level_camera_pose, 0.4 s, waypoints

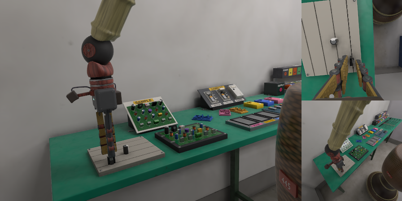R -136 251 569, 0 100 0, 39 0 -92, 20. Base. Camera 1111, -1 20 98, 100 7 0
R466563392500600500539500408020 B500500500

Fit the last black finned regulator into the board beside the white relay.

R466569393500600500539500408020
